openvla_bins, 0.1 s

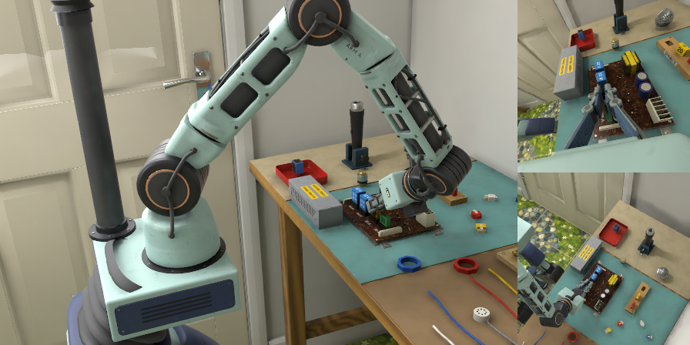R 250 68 1306, -23 26 94, 94 -18 28, 8. Base. Camera 652, -6 -91 -40

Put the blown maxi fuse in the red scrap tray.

128 122 126 128 128 128 1 128 128 128
